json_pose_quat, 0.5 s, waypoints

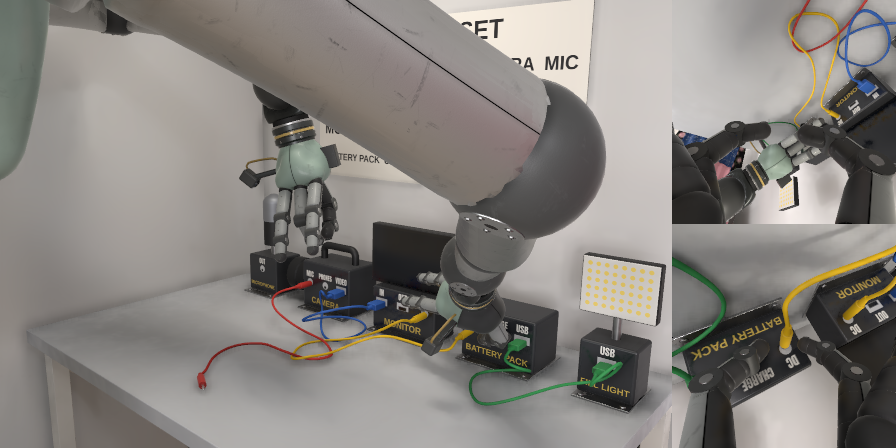R 715 68 58, 55 54 -63, -37 84 40, 28, tips 0 -24 145, 23 101 131, 0 21 147, -23 102 129. L 525 175 194, 18 -20 -96, 77 63 1, 23, tips 0 21 129, 23 -102 129, 0 -19 131, -23 -103 129. Base. Camera 65 -568 395, 53 82 -20, 84 -54 0
{"right": {"position": [0.715, 0.068, 0.058], "rotation": [0.339, -0.106, 0.897, 0.263], "gripper": 0.028, "thumb": [0.000, -0.024, 0.145], "index": [0.023, 0.101, 0.131], "middle": [0.000, 0.021, 0.147], "ring": [-0.023, 0.102, 0.129]}, "left": {"position": [0.525, 0.175, 0.194], "rotation": [0.125, 0.424, 0.895, -0.053], "gripper": 0.023, "thumb": [0.000, 0.021, 0.129], "index": [0.023, -0.102, 0.129], "middle": [0.000, -0.019, 0.131], "ring": [-0.023, -0.103, 0.129]}, "base": [0.000, 0.000, 0.000]}

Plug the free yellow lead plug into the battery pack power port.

{"right": {"position": [0.681, 0.059, 0.078], "rotation": [0.339, -0.107, 0.897, 0.263], "gripper": 0.026, "index": [0.023, 0.102, 0.130], "ring": [-0.023, 0.103, 0.129]}, "left": {"thumb": [0.000, 0.022, 0.129], "ring": [-0.023, -0.102, 0.129]}}
